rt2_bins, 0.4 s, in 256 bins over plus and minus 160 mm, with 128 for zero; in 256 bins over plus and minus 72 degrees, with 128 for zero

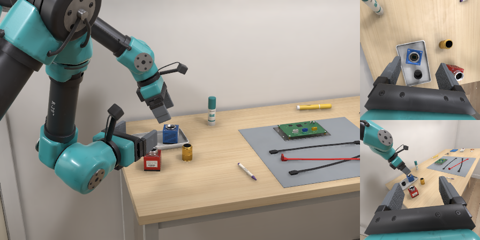R 538 -77 996, 92 40 -1, 40 -92 0, 80. L 760 146 912, 33 -26 -91, -62 -78 0, 80. Camera 17 -1018 1555, 51 74 -44, 82 -57 0

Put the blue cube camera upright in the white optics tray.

0 128 128 128 128 128 128 39 107 124 161 128 128 128 38
